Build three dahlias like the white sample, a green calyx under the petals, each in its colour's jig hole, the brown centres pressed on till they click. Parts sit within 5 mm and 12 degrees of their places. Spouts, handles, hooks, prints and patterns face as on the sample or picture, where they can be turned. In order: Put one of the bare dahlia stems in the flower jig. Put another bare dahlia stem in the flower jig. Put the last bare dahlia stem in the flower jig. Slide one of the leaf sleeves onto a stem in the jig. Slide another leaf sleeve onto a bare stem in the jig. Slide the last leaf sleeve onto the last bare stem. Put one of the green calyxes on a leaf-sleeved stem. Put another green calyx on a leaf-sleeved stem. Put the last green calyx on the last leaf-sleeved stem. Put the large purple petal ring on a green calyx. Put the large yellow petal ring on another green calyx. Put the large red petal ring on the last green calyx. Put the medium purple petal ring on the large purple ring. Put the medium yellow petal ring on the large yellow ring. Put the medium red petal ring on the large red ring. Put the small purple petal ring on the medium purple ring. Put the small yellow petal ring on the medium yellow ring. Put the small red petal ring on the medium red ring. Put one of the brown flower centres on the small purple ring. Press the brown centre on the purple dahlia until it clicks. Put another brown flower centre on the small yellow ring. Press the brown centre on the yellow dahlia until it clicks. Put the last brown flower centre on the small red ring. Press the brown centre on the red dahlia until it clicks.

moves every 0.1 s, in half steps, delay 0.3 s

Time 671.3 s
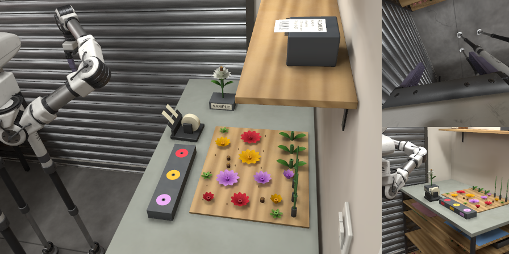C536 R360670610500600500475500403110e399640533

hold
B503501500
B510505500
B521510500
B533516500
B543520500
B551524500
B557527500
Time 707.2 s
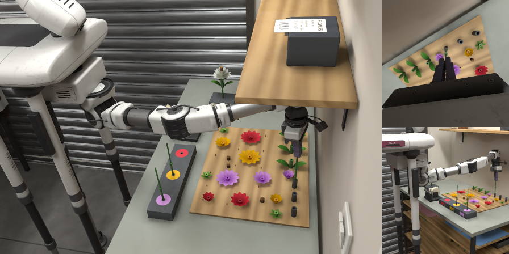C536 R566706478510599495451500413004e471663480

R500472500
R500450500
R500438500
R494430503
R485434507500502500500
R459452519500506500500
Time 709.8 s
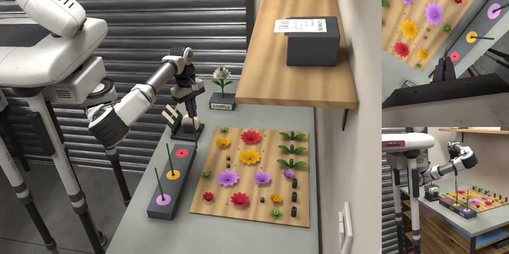C536 R475687522507599490418500443004e425641451

R478534512e508516494
R494522503e513522493
hold
hold
hold
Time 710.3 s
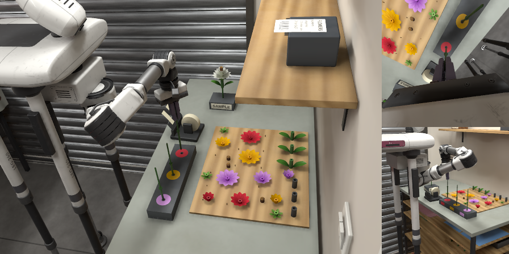C536 R465694528506599491414500448004e425642450

hold
R500500500
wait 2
R500502500
R500506500
R500510500
R500512500
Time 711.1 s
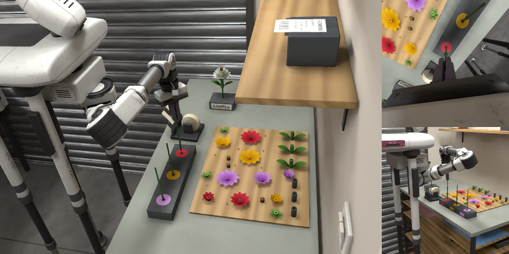C536 R464694528506599491414500448004e425642450

R500512500
R500512500
R500512500
R500512500
R500512500
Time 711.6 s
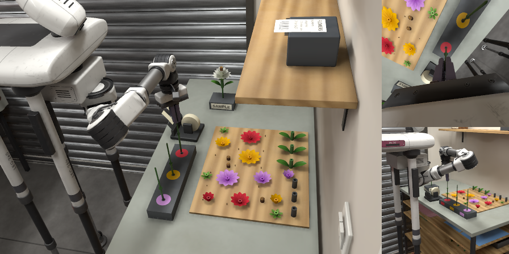C536 R464697528506599491414500448004e425643450

R500512500
R500512500
R500512500
R500512500
R500512500
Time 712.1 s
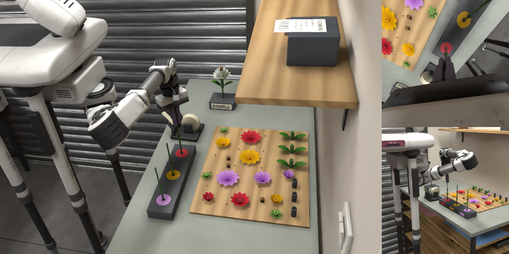C536 R465700528506599491414500448004e426644450

R500512500
R500512500
R500512500
R500512500
R500512500
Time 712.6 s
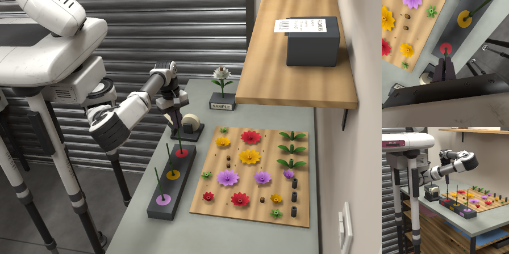C536 R465703528506599491414500448004e426645450

R500510500
R500508500500500500515
hold
hold
hold
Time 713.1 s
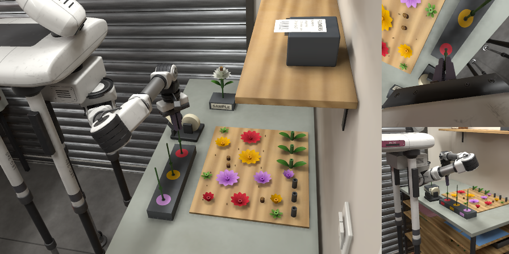C536 R465706528506599491414500448004e427646449

hold
hold
hold
hold
R500486500
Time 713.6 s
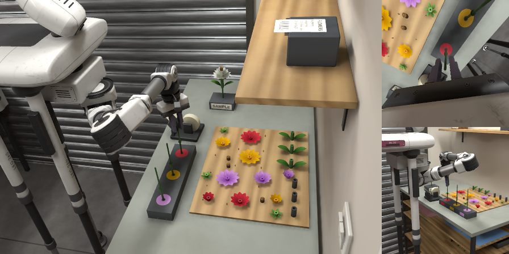C536 R465706528506599491414500448019e427646449

R500470500
R500442500
R508426497500498500511
R541442492500492500500
R576478484501484501500
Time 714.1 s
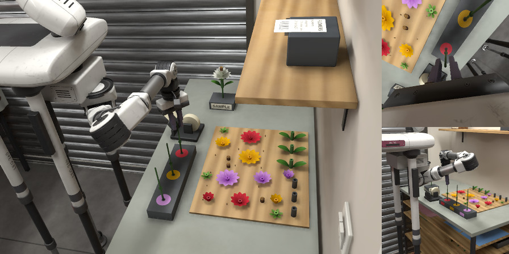C536 R465700528506599491415500448019e426644450

R600512479502478504500
R607530478502476504500
R610536478501476501500
R610538478501478501500
R608538476501478501500
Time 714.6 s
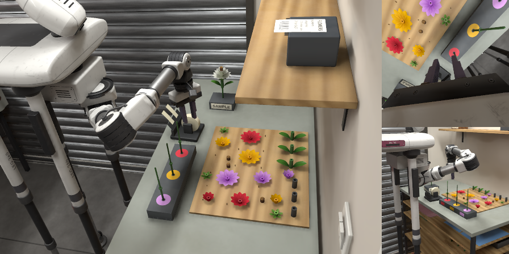C536 R482695524505600493422499437030e433648451

R608538476501476501500
R608538479503476500500
R608538479503476500500
R610538478501476501500
R608538476500476500500
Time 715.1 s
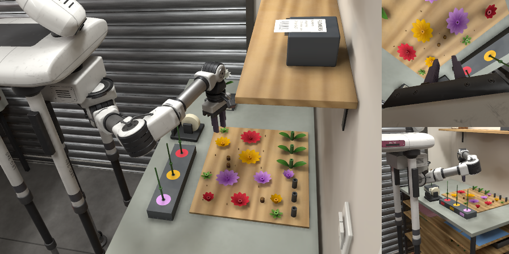C536 R509704517503600496436499423030e445657455

R610538478500478500500
R610538478503478500500
R610538478501476501500
R608540476501476501500
R610538478501476501500
